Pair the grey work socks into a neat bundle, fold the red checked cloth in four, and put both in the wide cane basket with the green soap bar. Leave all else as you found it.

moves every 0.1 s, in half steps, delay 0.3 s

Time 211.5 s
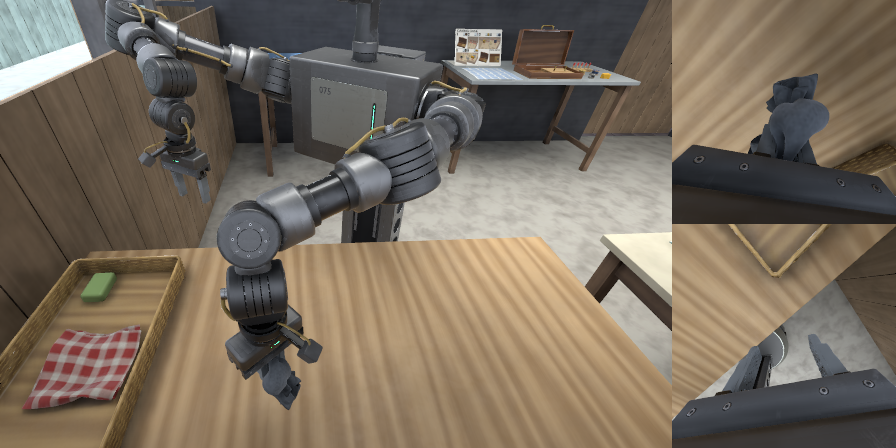C538 R412625435500600500408500539067e377535481 L479643326500600500431500428017e527558362

B500500487
B500500485
B500500484
B500500484
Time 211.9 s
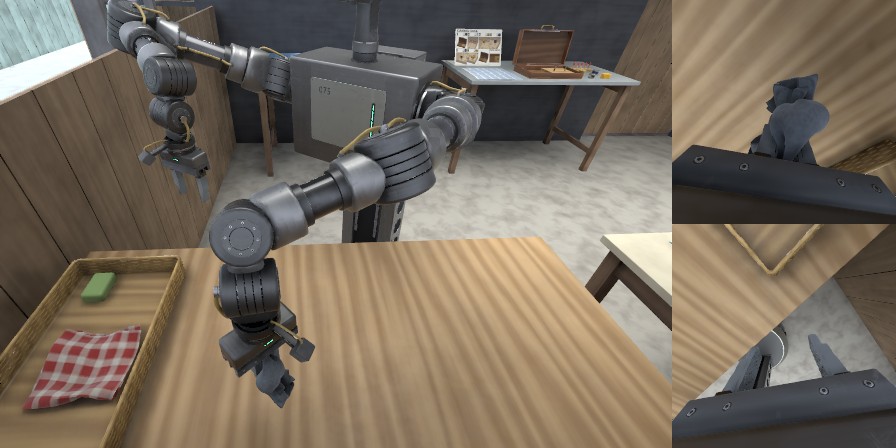C538 R410625438500600500409500542067e377535485 L475643327500600500429500430017e524558362

B500500483
B500500482
B500500482
B500500483
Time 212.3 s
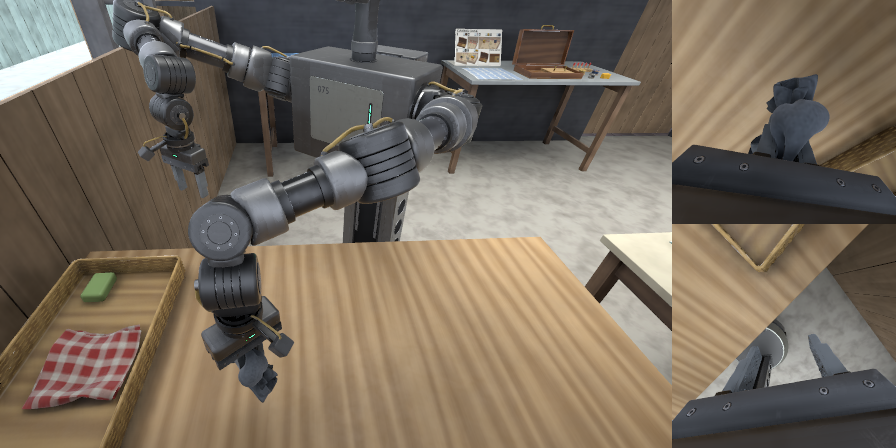C538 R408625444500600500411500546067e377535492 L467643330500600500425500433017e518558362

B500500484
B500500485
B500500487
B500500489
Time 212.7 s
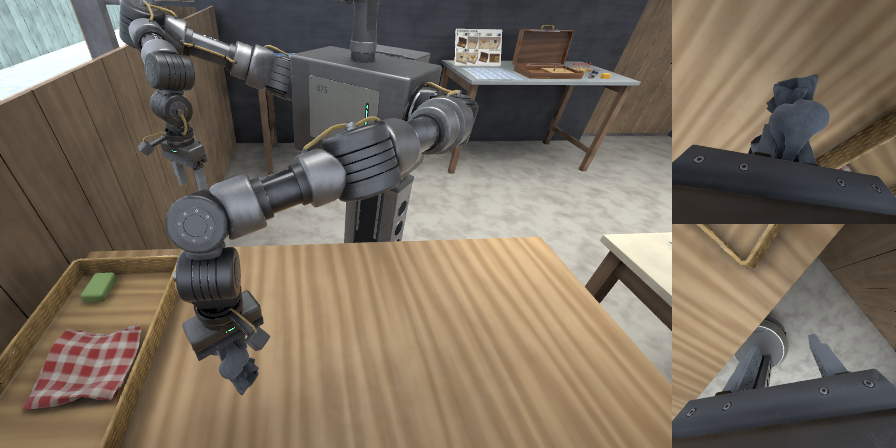C538 R406625449500600500414500550067e377535499 L459643333500600500422500437017e511558363

B500500491
B500500494
B500500497
hold
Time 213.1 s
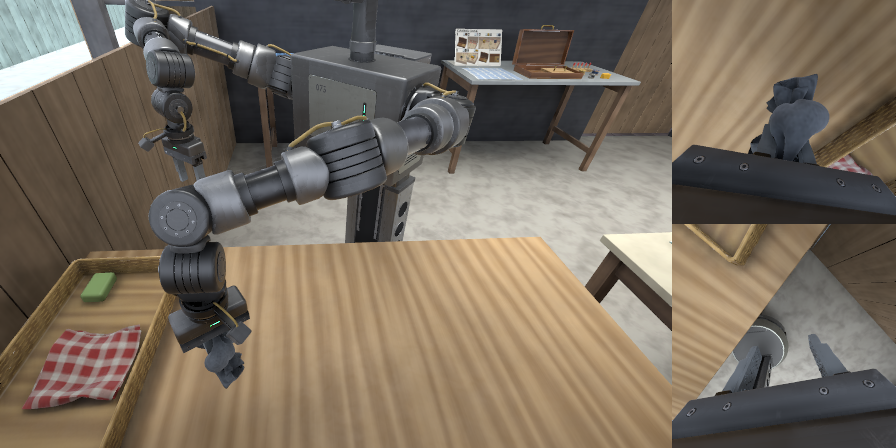C538 R404625453500600500415500553067e378535504 L454643335500600500420500439017e507558364

B500500497
B500500495
B500500492
B500500490
